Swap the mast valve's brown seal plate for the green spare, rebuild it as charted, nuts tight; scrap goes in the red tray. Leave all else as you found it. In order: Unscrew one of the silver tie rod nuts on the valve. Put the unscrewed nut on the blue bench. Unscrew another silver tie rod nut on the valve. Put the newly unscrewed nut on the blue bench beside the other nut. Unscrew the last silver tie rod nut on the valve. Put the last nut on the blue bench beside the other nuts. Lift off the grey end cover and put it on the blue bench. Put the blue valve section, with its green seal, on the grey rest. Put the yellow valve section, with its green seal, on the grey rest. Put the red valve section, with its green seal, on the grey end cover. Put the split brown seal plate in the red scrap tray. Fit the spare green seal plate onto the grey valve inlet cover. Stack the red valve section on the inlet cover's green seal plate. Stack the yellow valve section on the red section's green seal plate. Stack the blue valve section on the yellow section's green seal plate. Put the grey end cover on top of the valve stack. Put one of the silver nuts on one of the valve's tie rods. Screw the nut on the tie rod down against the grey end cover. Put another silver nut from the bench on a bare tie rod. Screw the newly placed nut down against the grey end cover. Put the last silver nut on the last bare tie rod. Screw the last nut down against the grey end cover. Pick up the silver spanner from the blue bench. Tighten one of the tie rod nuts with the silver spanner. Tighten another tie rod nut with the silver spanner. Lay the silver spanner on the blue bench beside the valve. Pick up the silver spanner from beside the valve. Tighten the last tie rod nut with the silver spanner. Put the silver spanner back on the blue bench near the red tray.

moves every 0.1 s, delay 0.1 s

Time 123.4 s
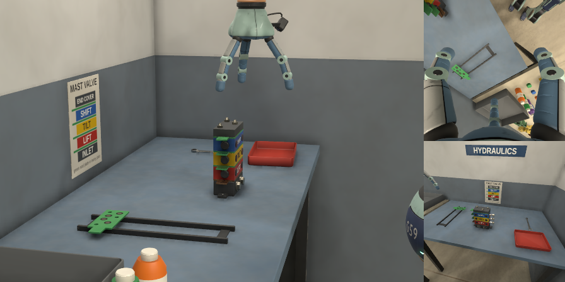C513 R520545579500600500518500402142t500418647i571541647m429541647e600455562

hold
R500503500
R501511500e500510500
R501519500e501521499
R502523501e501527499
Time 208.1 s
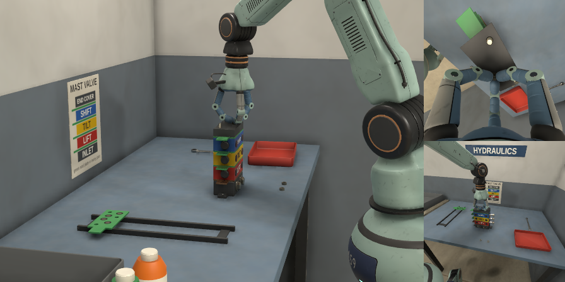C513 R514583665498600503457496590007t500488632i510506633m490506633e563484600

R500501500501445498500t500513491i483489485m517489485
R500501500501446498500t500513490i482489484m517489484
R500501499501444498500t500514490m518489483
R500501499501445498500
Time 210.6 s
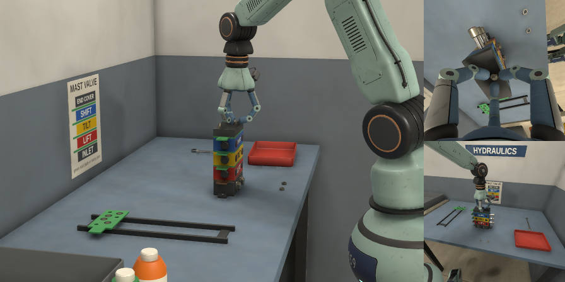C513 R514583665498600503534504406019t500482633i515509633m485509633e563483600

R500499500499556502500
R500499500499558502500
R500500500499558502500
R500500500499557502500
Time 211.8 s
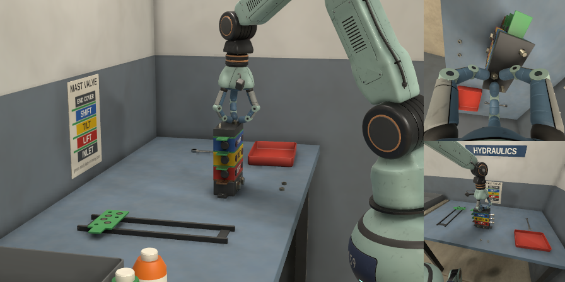C513 R514582665498600503421496561020t500482633i515509633m485509633e563483600

R500500500499558502500
R500500500499557502500
R500500500499556502500
R500500500499558502500
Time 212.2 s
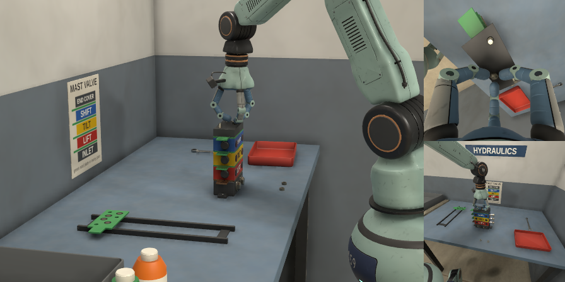C513 R514582665498600503496497600020t500482633i515509633m485509633e563483600

R500500500499557502500
R500501500499557502500
R500501500499556502500
R500502500499557502500t500505500i496497500m505497500
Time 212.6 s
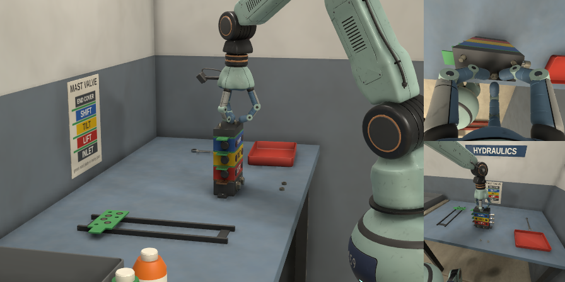C513 R514583665498600503574499567020t500482633i515509633m485509633e563484600

R500502500499557502500
R500501500499552502500t500505500i496497500m505497500
R500501500500533501500t500504500i495497500m505497500
R500500500500512501500t500504500i495497500m503498500
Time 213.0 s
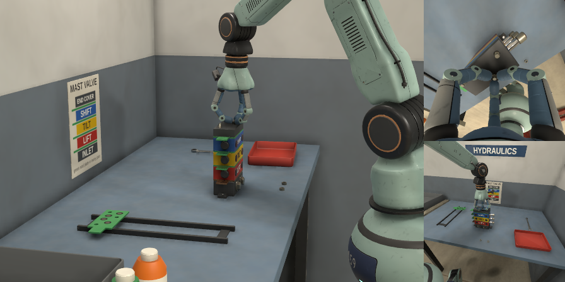C513 R514583665498600503600502494009t500487633i511506633m489506633e563484600

Rt500502498i496498497m504498497
Rt500502497i495497495m505497495
R500502500500495499500
R500501500501475499500t500503498i495498496m505497496
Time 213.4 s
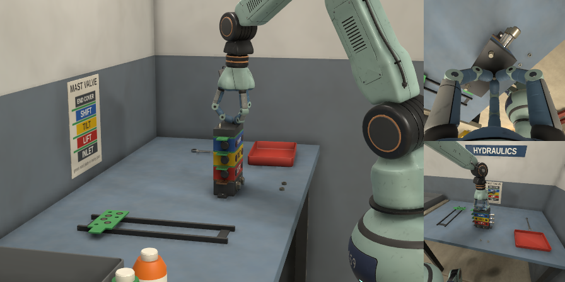C513 R514583665497600503599503490008t500488632i510505633m490506633e563484600

R500500499501454498500m506497496
R500500499501444498500t500504498i494497496m507496496
R500500500501443498500i493497495m507496495
R500500500501444498500t500505497i492496494
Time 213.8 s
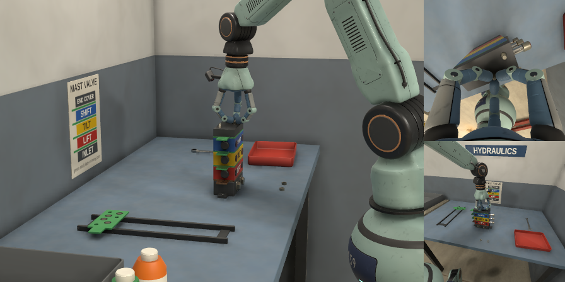C513 R514583665498600503583500555007t500488632i510506633m490506633e563484600

R500501500501444498500i491496494m508495494
R500501500501444498500t500506496i490495493m509494493
R500500500501443498500i490495492
R500501500501442498500t500507496i489494492m510493492
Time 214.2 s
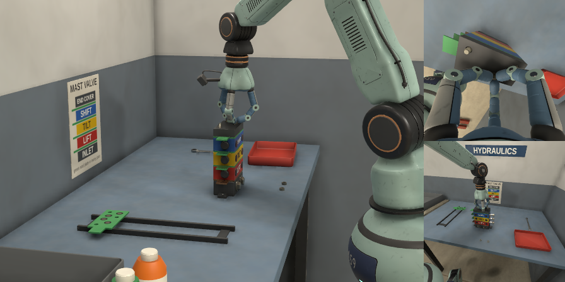C513 R514583665498600503512497599007t500488632i510506633m490506633e563484600

R500501499501443498500
R500500499501444498500t500508495i488493491m512492491
R500501500501443498500i487493490m512492490
R500501500501443498500t500508494i486492489m513491489
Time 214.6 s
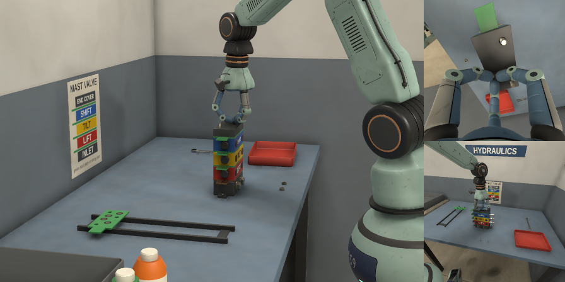C513 R514583665498600503432496573007t500489632i510506633m490506633e563484600

R500501499502442498500
R500501499502442498500t500510493i485492488m514491487
R500501499501443497500
R500501500501443497500i484491487m516490486
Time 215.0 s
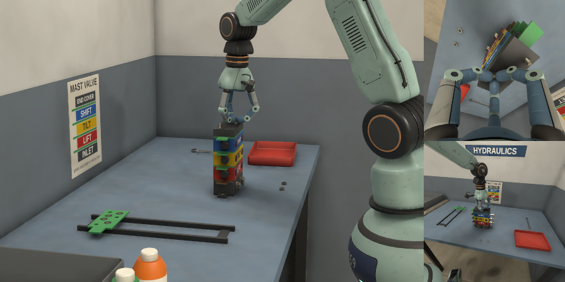C513 R514583665497600504400498494007t500488632i510506632m490506633e563484600

R500501500501443498500t500511492i484491486m516490485
R500501500501443498500
R500501500501442498500t500512491i483490485m517489484
R500501499501443498500
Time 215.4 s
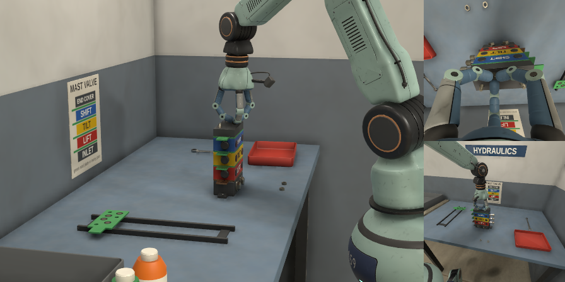C513 R514583665498600503441501419007t500488632i510506632m490506633e563484600

R500501500502444498500t500513490i481490484m518489483
R500501500502443498500
R500500500501447498500t500510493i485492489m515491488
R500500500501468499500t500504498i495497497m505497497
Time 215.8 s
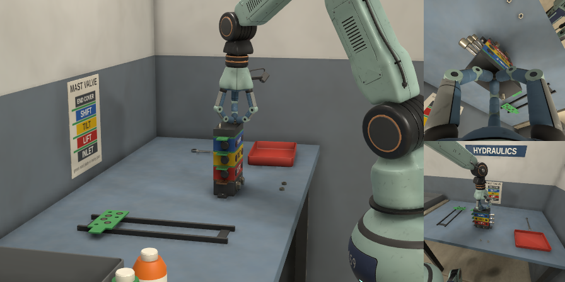C513 R514583665498600503522504403007t500488632i510506632m490506633e563484600

R500500500501488500500t500499500i501500500m499500500
R500500500500498500500t500497500i503502500m497502500
Rt500494500i505503500m495503500
Rt500496500
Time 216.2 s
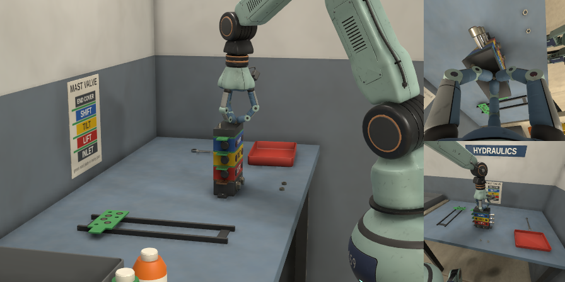C513 R514583665498600503541504409011t500486633i512506632m489506633e563483600

hold
Rt500499500
hold
hold
R500499500500504500500
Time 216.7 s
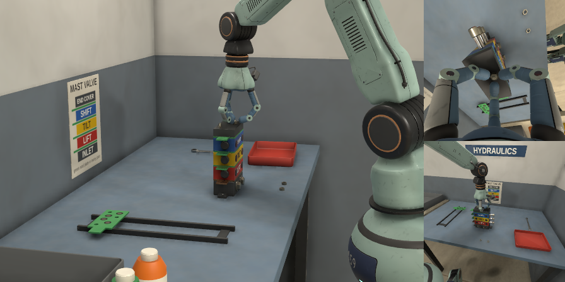C513 R514583665498600503540504409019t500482633i515508633m485508633e563483600

R500499500500524501500
R500499500499546501500
R500499500499555502500
R500499500499556502500
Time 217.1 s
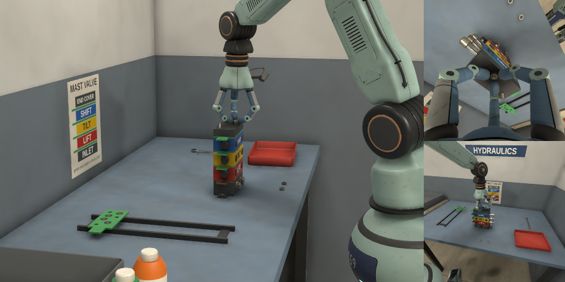C513 R514582665498600504484503401019t500482633i515508633m485508633e563483600

R500500500499557502500
R500500500499557502500
R500500500499558502500
R500500500499558502500
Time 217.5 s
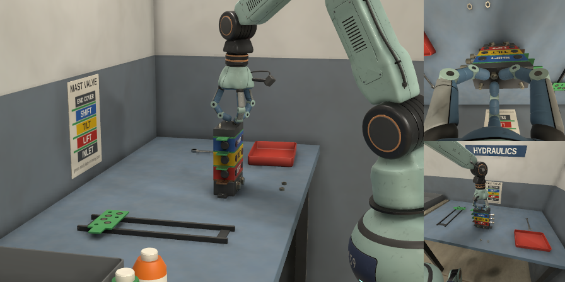C513 R514582665498600504414500449019t500482633i515508633m485508633e563483600

R500500500499557502500
R500500500499556503500
R500500500499556503500
R500500500498556502500
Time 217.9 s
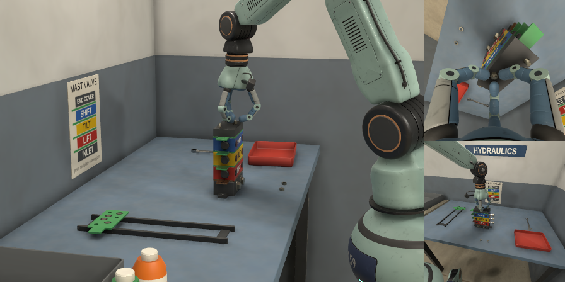C513 R514582665498600504405496532019t500482633i515508633m485508633e563483600

R500500500498558502500
R500500500499558502500
R500500500499557502500
R500500500499556502500
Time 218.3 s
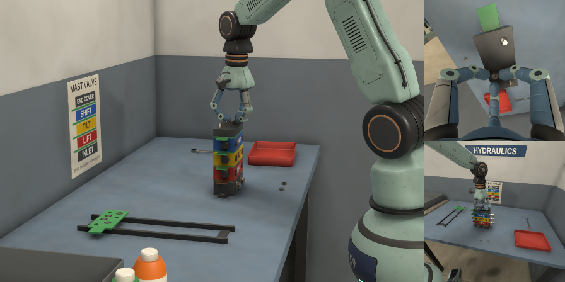C513 R514582665498600503465496594019t500482633i515508633m485508633e563483600

R500500500499557502500
R500500500499558502500
R500500500499557502500
R500500500499556502500
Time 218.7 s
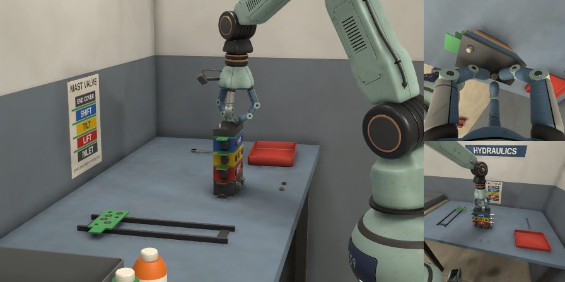C513 R514582665498600503548498588019t500482633i515508633m485508633e563483600

R500501500499558503500
R500502500499558502500t500505500i495498500m505497500
R500502500499558502500
R500502500499553502500t500505500i495498500m505497500
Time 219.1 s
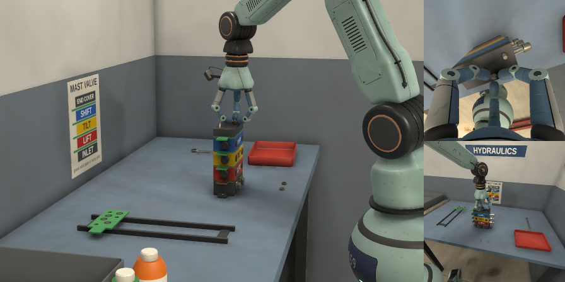C513 R514583665498600503598501519012t500486633i512507633m488507633e563484600

R500501500500533501500t500504500i495497500m505497500
R500500500500511500500t500502500i500499500m500500499
Rt500503498i495497496m505497496
hold
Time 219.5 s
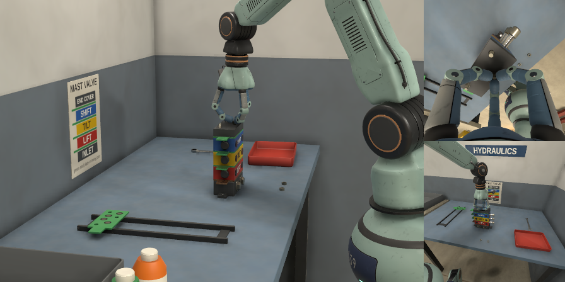C513 R514583665498600503599502489008t500488633i510506633m490506633e563484600

R500501500500496500500t500504497i494497496m506496496
R500501500501476499500m506496497
R500501500501454498500i493497496m507496496
R500501500501443498500t500505497i492496495
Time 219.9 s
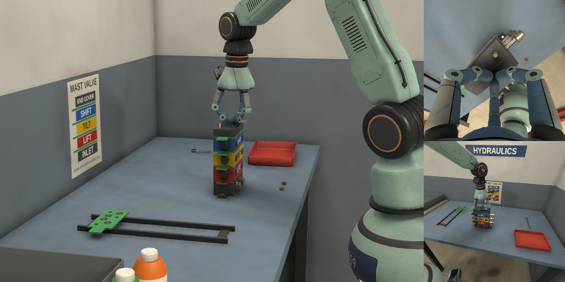C513 R514583665498600504597501524007t500488633i510506633m490506633e563483600

R500501500501441498500m508495495
R500501500501441498500t500506496i491495494m509495494
R500501500501442498500t500507496i490495493m509494494
R500501500501442498500i489495492m510494493
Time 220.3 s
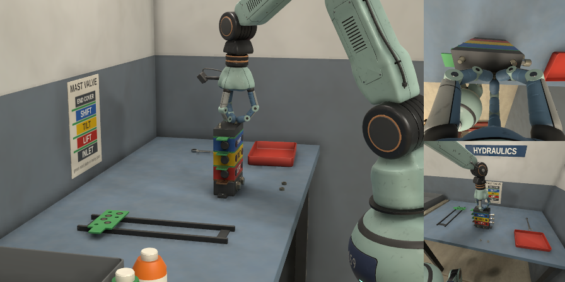C513 R514583665498600504543498590007t500488633i510506633m490506633e563483600

R500501500501443498500
R500501500501442498500t500508495i488494491m512493492
R500501500501442498500t500508494i487493490m512492491
R500501500501442497500
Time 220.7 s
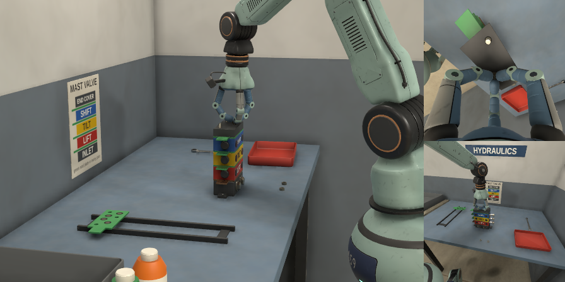C513 R514583665497600503460496592007t500489633i510506633m490506633e563483600

R500501499501441497500t500509493i486493489m514491489
R500501499501441498500
R500501499501443498500t500510493i485492488m515491488
R500501499501442498500t500511492i484491487m516490487
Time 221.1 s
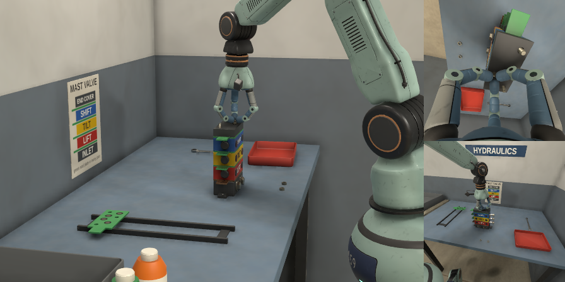C513 R514583665498600503404497528007t500489633i510506633m490506633e563483600

R500501499501441498500
R500501499501442498500t500512491i483491486m517490485
R500501499501442498500
R500501499502443498500t500513490i482490485m518489484
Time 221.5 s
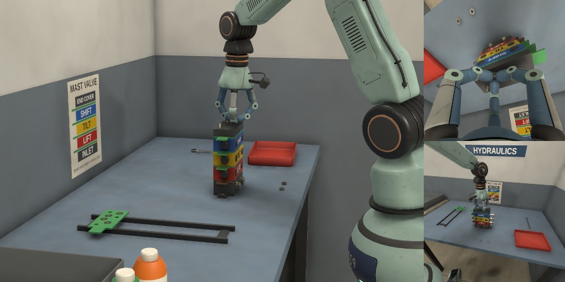C513 R514583665497600503417500444007t500488633i510506633m490506633e563483600

R500501499502442498500i481490484
R500501499501443497500t500514489m519489483
R500501500501442497500t500515489i480490483m520488482
R500501500501442498500
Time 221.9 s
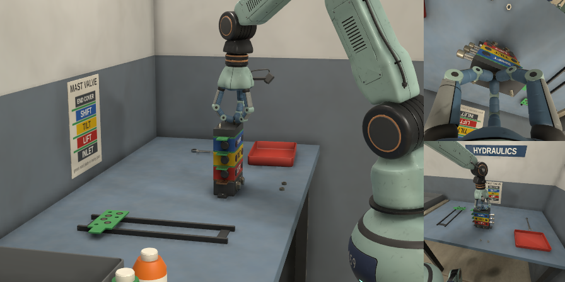C513 R514582665498600503489503401007t500488633i510506633m490506633e563484600

R500501500501446498500t500511491i484492487m516491487
R500501500501466499500t500504497i494497496m506497496
R500501500501488500500t500499500i501500500m499500500
Rt500497500i503502500m497502500
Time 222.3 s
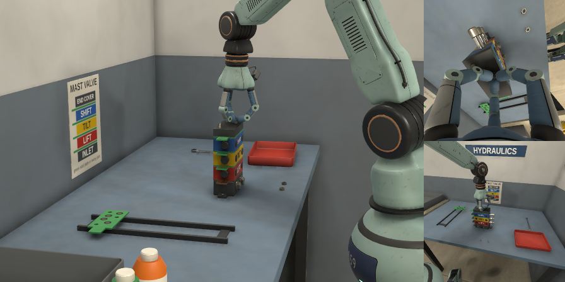C513 R514582665498600503540504408007t500488633i510506633m490506633e563483600

Rt500494500i505503500m495503500
Rt500494500i505503500m494504500
Rt500497500i503502500m497502500
hold
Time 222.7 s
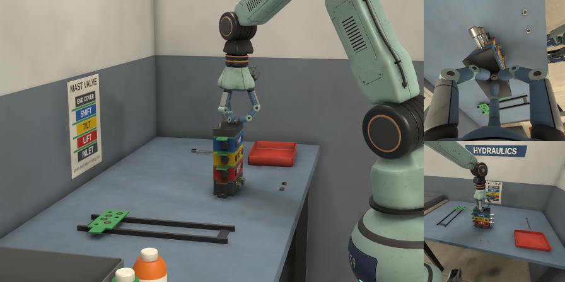C513 R514583665498600504540504409019t500482633i515509633m485509633e563483600

hold
R500499500
R500499500500504500500
R500498500499524501500
R500498500499545502500
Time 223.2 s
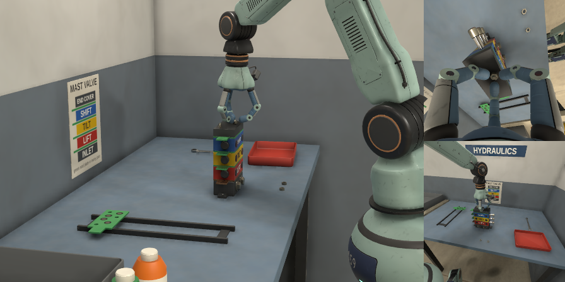C513 R514582665498600503525504403020t500482633i515509633m485509633e563483600

R500499500499555502500
R500500499499558502500
R500500500498558502500
R500500500498557502500
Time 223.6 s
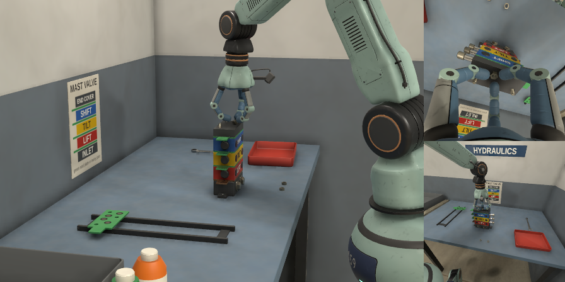C513 R514582665498600503443501418020t500482633i515509633m485509633e563483600

R500500500499557502500
R500500500499557502500
R500500500499558502500
R500500500499556502500
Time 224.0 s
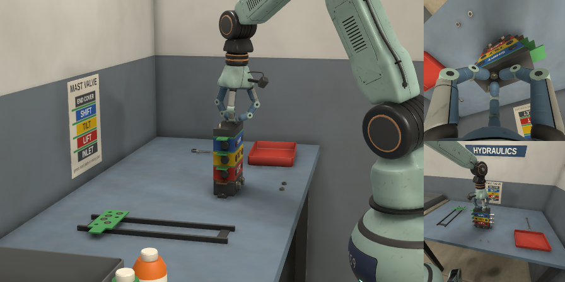C513 R514582665498600504400498491020t500482633i515509633m485509633e563483600

R500500500499556502500
R500500500499557502500
R500500500498557502500
R500500500498558503500
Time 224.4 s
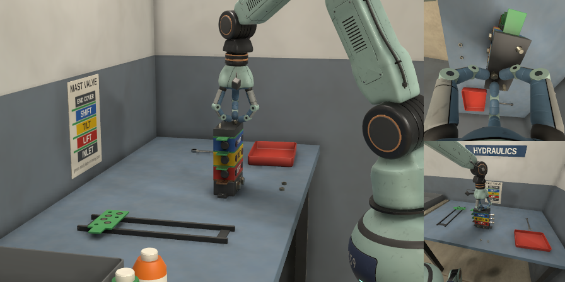C513 R514582665498600503428496570020t500482633i515509633m485509633e563483600

R500501500499557502500
R500500500499557502500
R500500500499557502500
R501500500499557502500
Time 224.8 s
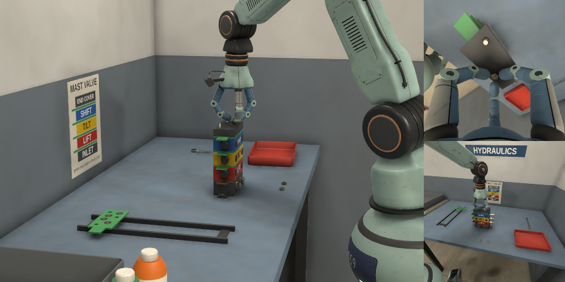C513 R514582665498600503508497600020t500482633i515509633m485509633e563483600

R500500500499557502500
R500500500499557502500
R500501500499558502500
R500502500499558502500t500506500i495497500m505497500
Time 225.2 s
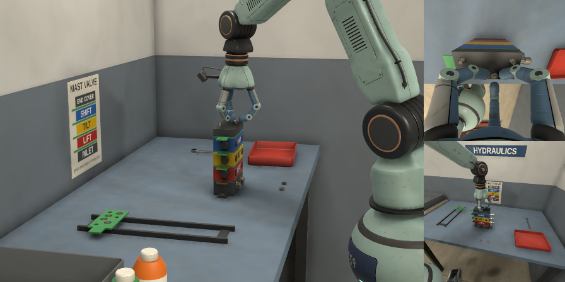C513 R514582665498600503582500558020t500482633i515509633m485509633e563483600

R500502500499556502500
R500501500499553502500t500506500m505497500
R500501500500534501500t500505500i495497500m505497500
Rt500500499i495497500m505497500
